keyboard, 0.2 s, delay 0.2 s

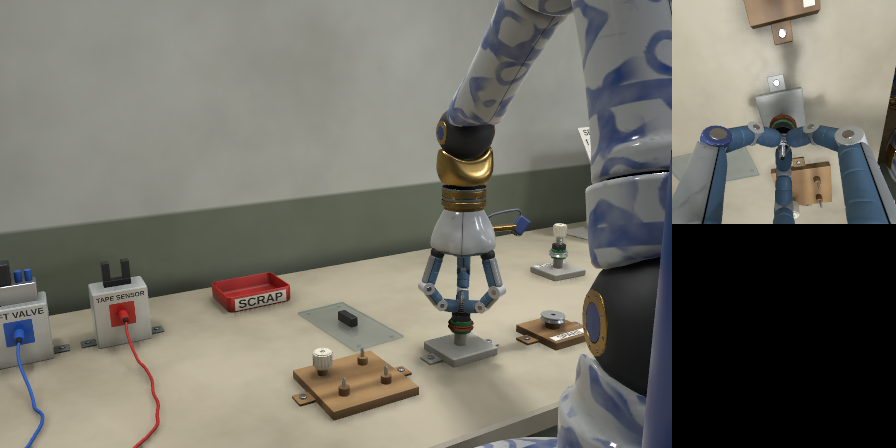R 169 315 792, 0 100 0, -24 1 -97, 8, tips 0 -12 131, 10 5 131, -11 6 131. Base. Camera 379, -1 23 97, 100 3 0

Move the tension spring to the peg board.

> r15 x8
